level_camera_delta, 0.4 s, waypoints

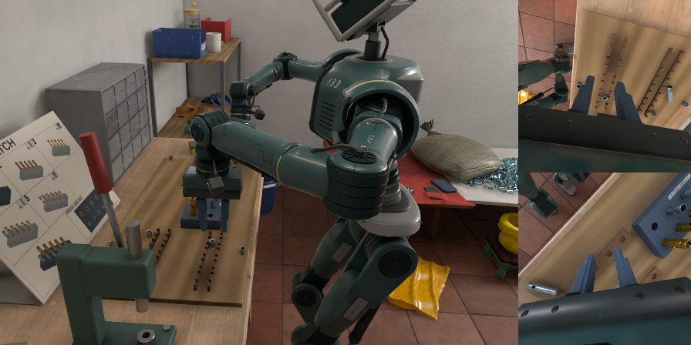R -49 516 1205, -2 92 -38, -54 -33 -77, 29. L -80 465 735, 0 100 0, -100 0 7, 32. Base. Camera 598, 1 42 91, 100 -3 0

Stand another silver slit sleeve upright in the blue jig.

R535512588538419517500 L500500500
